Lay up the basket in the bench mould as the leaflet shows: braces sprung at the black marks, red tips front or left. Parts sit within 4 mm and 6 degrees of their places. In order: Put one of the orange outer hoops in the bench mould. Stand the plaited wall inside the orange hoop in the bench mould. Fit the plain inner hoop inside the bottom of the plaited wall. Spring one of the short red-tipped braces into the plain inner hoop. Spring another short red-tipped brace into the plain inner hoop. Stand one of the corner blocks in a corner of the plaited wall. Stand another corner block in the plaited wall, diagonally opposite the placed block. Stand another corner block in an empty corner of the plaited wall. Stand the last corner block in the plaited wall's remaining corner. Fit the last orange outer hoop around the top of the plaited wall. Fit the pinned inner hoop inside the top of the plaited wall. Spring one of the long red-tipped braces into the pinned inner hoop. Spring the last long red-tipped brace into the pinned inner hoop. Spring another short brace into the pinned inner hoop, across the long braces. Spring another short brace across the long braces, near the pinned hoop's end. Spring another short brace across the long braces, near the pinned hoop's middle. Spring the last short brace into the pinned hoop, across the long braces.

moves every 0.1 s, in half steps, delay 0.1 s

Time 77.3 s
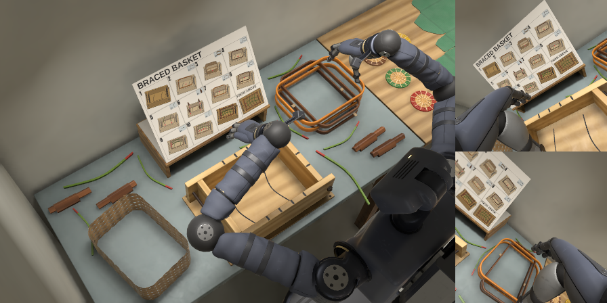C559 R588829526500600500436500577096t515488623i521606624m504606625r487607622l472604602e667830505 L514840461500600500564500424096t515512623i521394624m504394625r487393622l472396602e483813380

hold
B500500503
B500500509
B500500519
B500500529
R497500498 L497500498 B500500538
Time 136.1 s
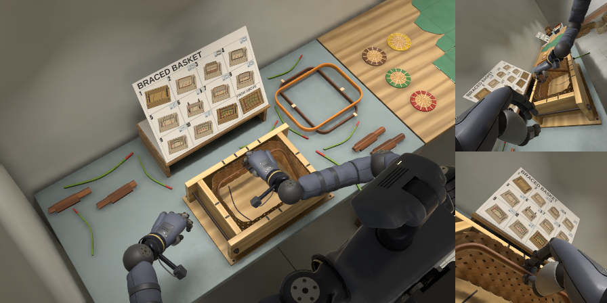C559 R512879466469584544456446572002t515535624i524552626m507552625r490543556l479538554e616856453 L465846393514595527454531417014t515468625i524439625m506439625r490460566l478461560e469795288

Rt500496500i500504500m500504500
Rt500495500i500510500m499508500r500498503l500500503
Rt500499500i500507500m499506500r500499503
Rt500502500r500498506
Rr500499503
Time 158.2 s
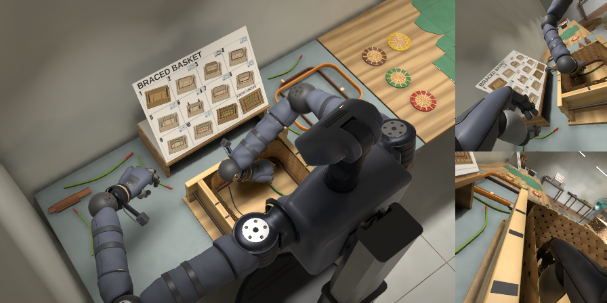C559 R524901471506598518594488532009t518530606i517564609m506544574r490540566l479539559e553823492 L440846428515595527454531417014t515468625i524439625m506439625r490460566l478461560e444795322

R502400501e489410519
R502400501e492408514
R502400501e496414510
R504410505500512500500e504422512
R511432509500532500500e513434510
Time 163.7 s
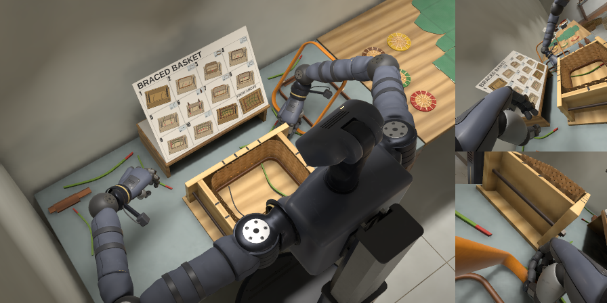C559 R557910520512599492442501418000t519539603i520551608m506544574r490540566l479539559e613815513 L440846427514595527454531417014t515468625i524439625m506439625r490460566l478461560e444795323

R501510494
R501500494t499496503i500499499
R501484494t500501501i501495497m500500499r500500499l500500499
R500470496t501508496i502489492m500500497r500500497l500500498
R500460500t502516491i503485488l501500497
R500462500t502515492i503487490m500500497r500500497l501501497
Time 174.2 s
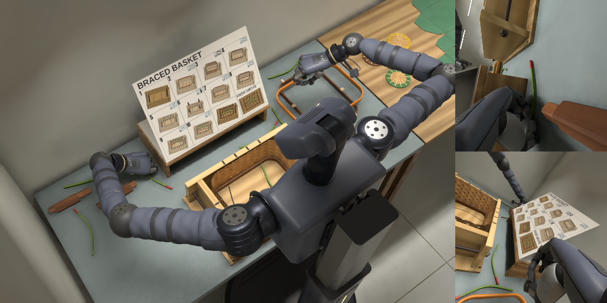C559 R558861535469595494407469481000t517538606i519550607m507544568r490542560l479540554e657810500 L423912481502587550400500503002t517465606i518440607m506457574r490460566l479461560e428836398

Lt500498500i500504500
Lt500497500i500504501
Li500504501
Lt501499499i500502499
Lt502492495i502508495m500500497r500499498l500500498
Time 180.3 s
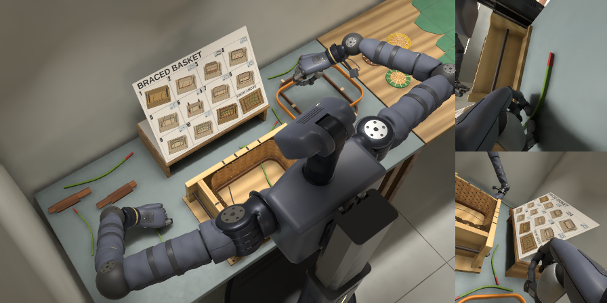C559 R558861534469595494407469481000t517538606i519550607m507544568r490542560l479540554e657810500 L439912432506588547400506503002t517466605i519441606m507455563r490459557l479462553e427824353

Lt501508502i498492501m500501509r500501507l500500504
Lt502506502i500498501
Li500502501m500499504r500500504l500500502
Lt502504502
Lt501501502i500502500m500500502r499500502l500499502
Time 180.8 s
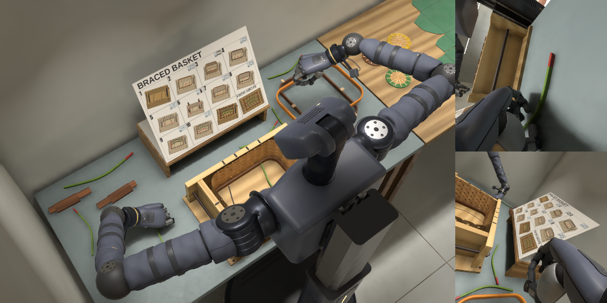C559 R558861534469595494407469481000t517538606i519550607m507544568r490542560l479540554e657810500 L439912433506588547400505503012t517473605i517435608m507457573r491460564l479461558e427824352

Lt501498500i501503498m499500500
Lt501493498i501507496m500500497r500500498l500499498
Lt501491497i501509496m500500497r500500497l501500497
L500500500t501500501i500498501m500500501r500500501l501500501
L502484501i499495503r500500502l500500502
L502464501t500506503i499494503l500500502
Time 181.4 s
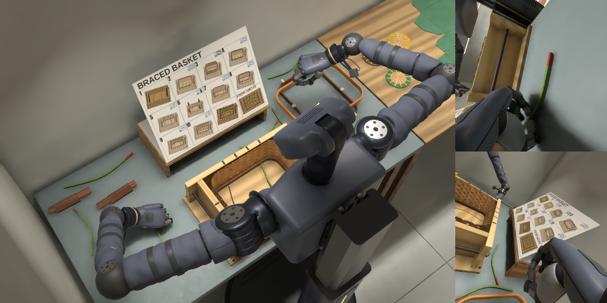C559 R558861534469595494407469481000t517538606i519550607m507544568r490542560l479540554e657810500 L439913432506588547400506503001t517465604i519442605m506457572r490460564l479461557e427824353

L500434500r500500501
L498416499t500501500
L501440498
Lt500499500
hold
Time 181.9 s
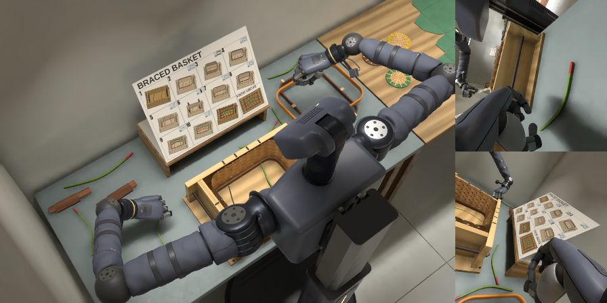C559 R558861534469595494407469481000t517538606i519550607m507544568r490542560l479540554e657810500 L439897432506588547400505503009t518471606i518436608m506457574r490460566l479461559e429819347

hold
hold
hold
B494500500
B483500500
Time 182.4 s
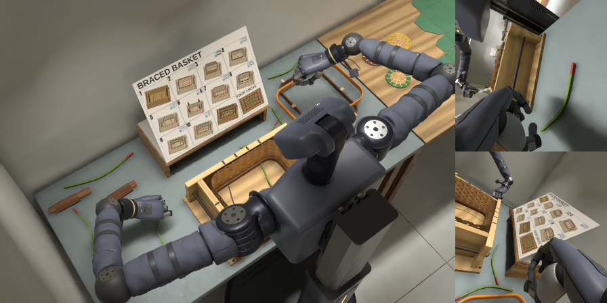C559 R558861534469595494407469481000t517538606i519550607m507544568r490542560l479540554e657810500 L439897432506588547400506503009t518470607i518436608m506457574r490460566l479461559e429819347

B471500500
B460500500
L503496495 B451500500
B443500501
B438500501
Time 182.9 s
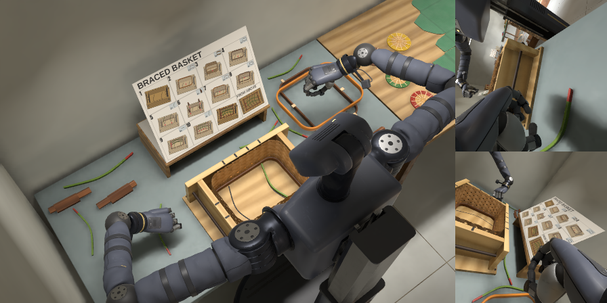C559 R568861521470595494407469481000t517538606i519550607m507544568r490542560l479540554e667810487 L449897419507588547400506503009t518470607i518436608m506457574r490460566l479461559e439819334

B435500500
B434500500
B435500500
B439500500
B445500500
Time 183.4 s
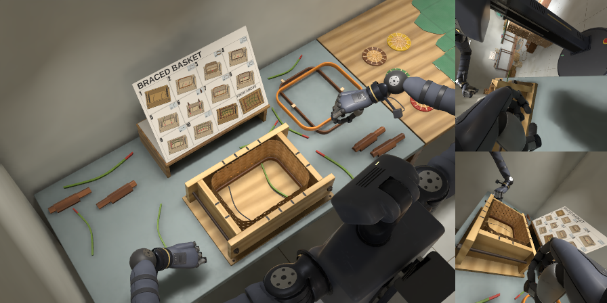C559 R588861493469595494407469481000t517538606i519550607m507544568r490542560l479540554e688810459 L470897391506588547400506503009t518470607i518436608m506457574r490460566l479461559e459819306

B453500500
B462500500
B474500500
B486500501
hold
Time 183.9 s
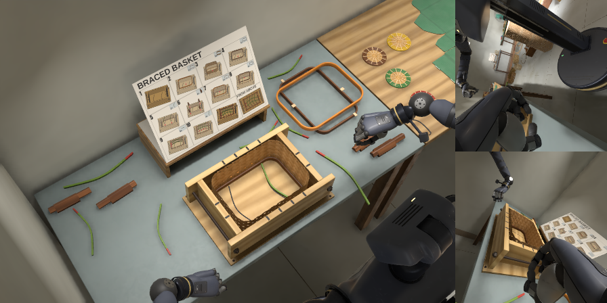C559 R602861474469595494407469481000t517538606i519550607m507544568r490542560l479540554e702810440 L484897372506588547400505503009t518470607i518436608m506457574r490460566l479461559e473819287

hold
hold
hold
hold
L497482505497478501500
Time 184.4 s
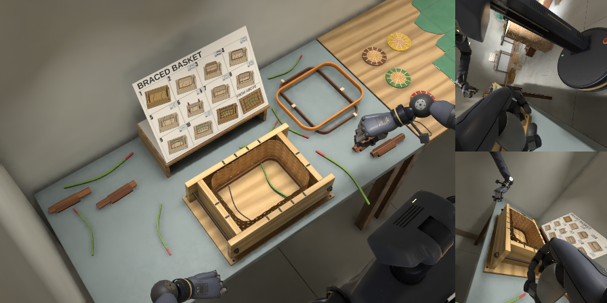C559 R602861474469595494407469481000t517538606i519550607m507544568r490542560l479540554e702810440 L484897372506588547400506503009t518470607i518436608m506457574r490460566l479461559e474819286

L492468516492456502500
L484470526488448500500
L480482532489448498500
L476490539490446496500
L475492541490446496500
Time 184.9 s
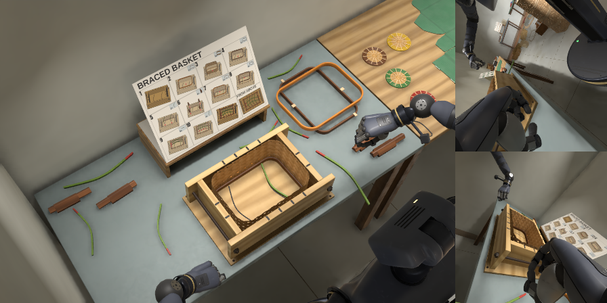C559 R602861474469595494407469481000t517538606i519550607m507544568r490542560l479540554e702810440 L480892376491591540405505468009t518470607i518436608m506457574r490460566l479461559e475816282

L474494538491448495500
L474494538491448495500
L474496538491446495500
L475496541493446493500
L473498540494446491500
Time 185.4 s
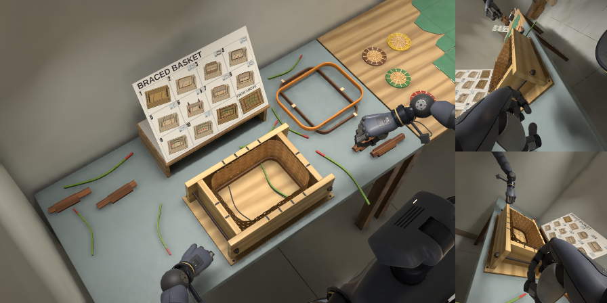C559 R602861474469595494407469481000t517538606i519550607m507544568r490542560l479540554e702810440 L473891386479595524432504426009t518470607i518436608m506457574r490460566l479461559e473817286

L473496540494446491500e487498532
L472498539495446490500e487496537
L472496539496446491500
L473498537497448489500
L472498539499446490500
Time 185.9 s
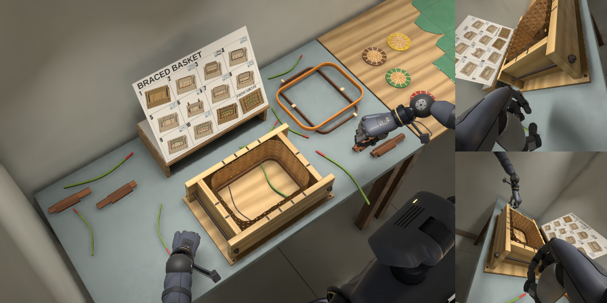C559 R602861474469595494407469481000t517538606i519550607m507544568r490542560l479540554e702810440 L465890396480598508476503403009t518470607i518436608m506457574r490460566l479461559e470817295

L470500538499446490500
L470498538499446490500
L471498536500446488500
L473498537502446489500
L471500536504448490500
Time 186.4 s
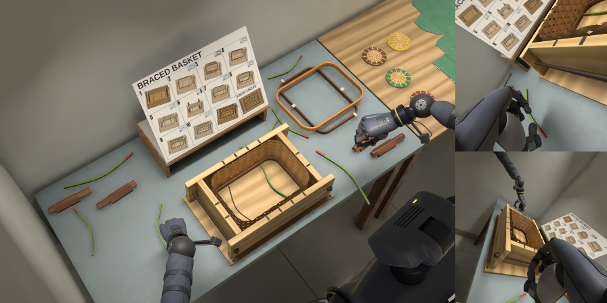C559 R602861474469595494407469481000t517538606i519550607m507544568r490542560l479540554e702810440 L457890406488599499525502403009t518470607i518436608m506457574r490460566l479461559e468821305

L471500536504448490500
L471500536505446491500
L471500536507446493500e500508554
L471502536507448493500e502508550
L471500536507448493500
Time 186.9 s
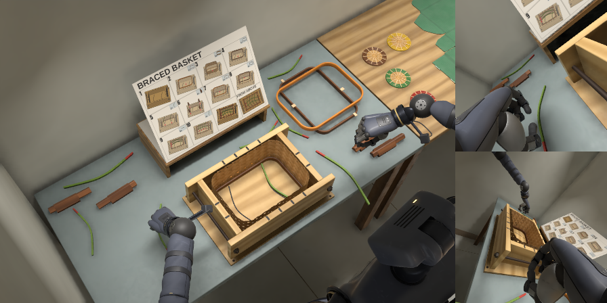C559 R602861474469595494407469481000t517538606i519550607m507544568r490542560l479540554e702810440 L450890416498600500568501427009t518470607i518436608m506457574r490460566l479461559e467825318

L474502535509446494500
L471500536510446495500
L472504534510448495500
L475508534509448496500
L482518526509448496500e517514557
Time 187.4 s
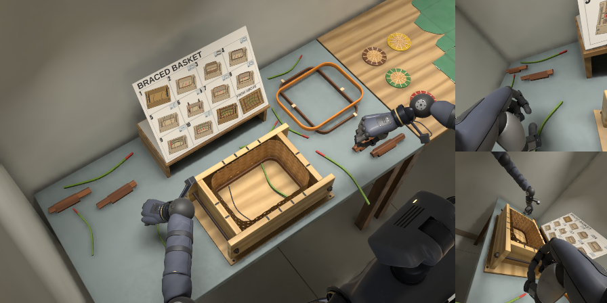C559 R602861474469595494407469481000t517538606i519550607m507544568r490542560l479540554e702810440 L442890426503600509595500468009t518470607i518436608m506457574r490460566l479461559e470830333

L486524519510452499500
L492516509506470501500
hold
hold
hold
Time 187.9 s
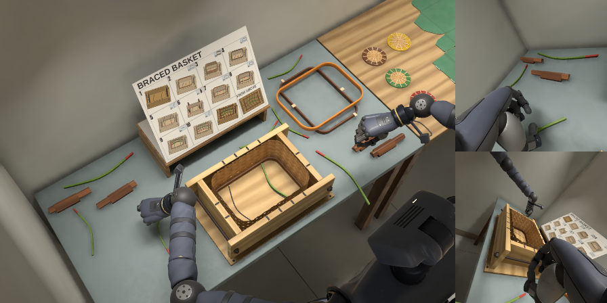C559 R602861474469595494407469481000t517538606i519550607m507544568r490542560l479540554e702811440 L439894430500599516600500500009t518470607i518436608m506457574r490460566l479461559e473833343

L501528503500504500500
L500556504501506498500
L499570502501506498500
L498566499500504500500
L501556498
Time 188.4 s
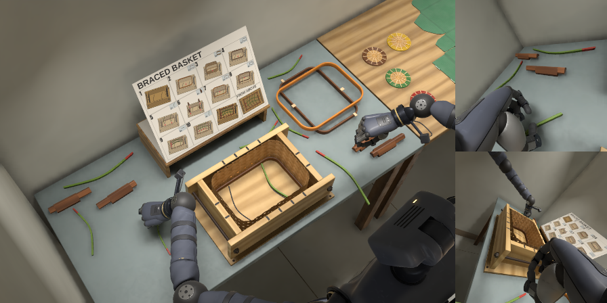C559 R602861474469595494407469481000t517538606i519550607m507544568r490542560l479540554e702811440 L438904431501599516600499497009t518470607i518436608m506457574r490460566l479461559e475837344

L502540501
L500520500
L500506500500502500500
hold
hold
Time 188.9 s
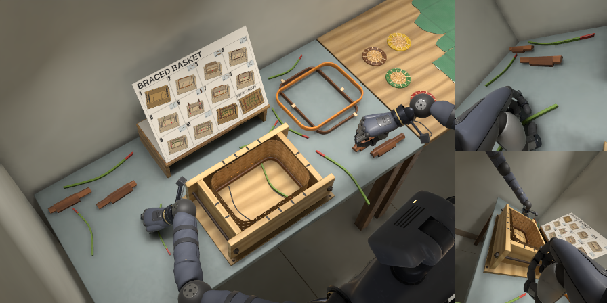C559 R602861474469595494407469481000t517538606i519550607m507544568r490542560l479540554e702811440 L439913431501599515600499495009t518470607i518436608m506457574r490460566l479461559e477841345

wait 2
Lt500495500i501505500
L501500498
Li500505500e499494502
Li500505500
Lt500499500i500505500
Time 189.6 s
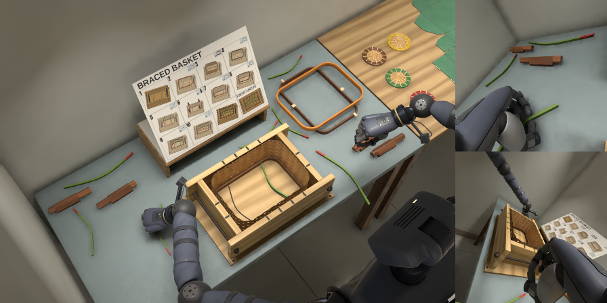C559 R602861474469595494407469481000t517538606i519550607m507544568r490542560l479540554e702810440 L439913430501599515600500495002t518466607i519441608m506457574r490460566l479461559e477841345

Lt500498500i501505500
Lt500497500i501505500
Lt500497500
Lt500498498i500503498
Lt501491494i502509493m500500498r500500497l500500498
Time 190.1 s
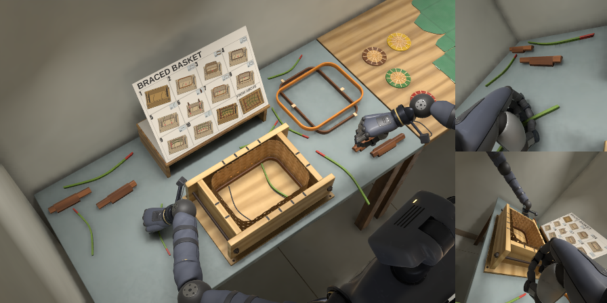C559 R602861474469595494407469481000t517538606i519550607m507544568r490542560l479540554e702810440 L439913431501599515600500495000t518464607i519446609m506457574r490460566l479461559e477840346

Lt502485489i503515488m500500497
Lt503483489i504516488m500500497r500500497l501500497
L500494500t502482489i504517488m500500497r500500497
L500486500m500500497r500500497l501499498
L500476500i504516489m500500497r500500497l501499498
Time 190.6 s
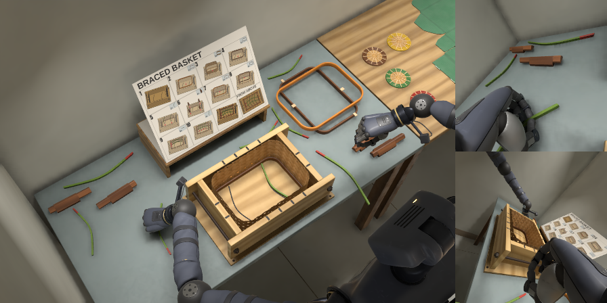C559 R602861474469595494407469481000t517538606i519550607m507544568r490542560l479540554e702810440 L439913431501599515600499495000t518462605i519448607m506457570r490460563l479461556e477840345

L500466500t502484490m500500497r500500497l500500498
L500460500m500500497l500500498
L500460500m500500497r500499497l500500498
L500470500
Lm500499498l500499498
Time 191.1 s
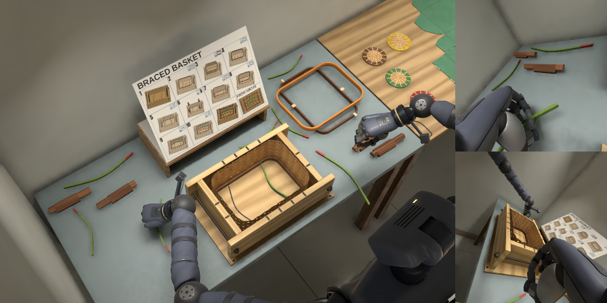C559 R602861474469595494407469481000t517538606i519550607m507544568r490542560l479540554e702810440 L439904431501599516600500495000t518462605i519448607m506456566r490460559l479460553e475837344

hold
L500500500m500499498r499499499
hold
Ll502502502
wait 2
Ll501501502
hold
Ll501501501
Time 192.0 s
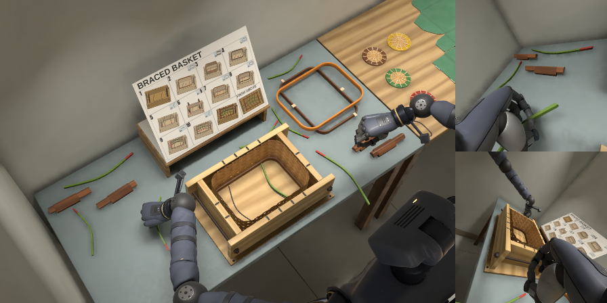C559 R602861474469595494407469481000t517538606i519550607m507544568r490542560l479540554e702810440 L439902431501599515600499495000t518462605i519448607m506455562r490458557l479461554e474836343

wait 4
L504470500502498501500
L511438502502496501500e488472497
L520414505503492502500e487462499
L533406508505488503500e490462505
L538402511505488503500e494466510
